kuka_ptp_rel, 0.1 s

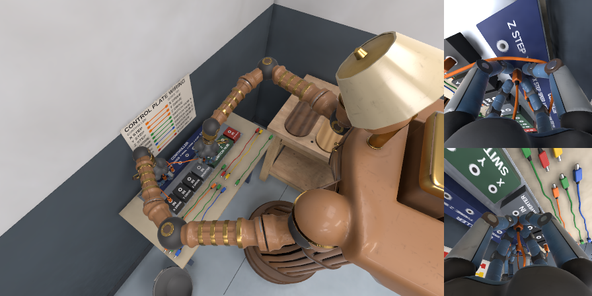R joints 26 89 -103 108 78 -68 -9, 639 39 137, 14 16 -98, -8 99 15, 9, tips 0 -15 178, 16 0 178, 0 14 178, -13 0 179. L joints 35 77 -93 70 87 -82 -129, 798 219 72, -8 -12 -99, 95 28 -11, 34, tips 0 26 178, 26 1 177, 0 -27 178, -23 0 178. Torso joints 393. Base. Camera 230 510 1221, 28 -46 -84, -86 -50 -1

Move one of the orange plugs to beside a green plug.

R: GRIP(0.0)
L: GRIP(37.0)
L: SET_index({index_x -1.0, index_y -0.5, index_z 0.0})
